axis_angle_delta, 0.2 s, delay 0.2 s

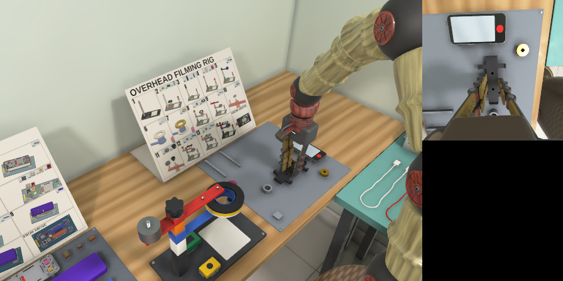R 451 -275 31, 0 0 -100, -100 -1 0, 27. Base. Camera 32 440 795, 57 -52 -64, -67 -74 0

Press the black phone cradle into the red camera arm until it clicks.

position: -0.5 5.0 7.3; gripper: 1.8
base: 0.0 0.0 0.0
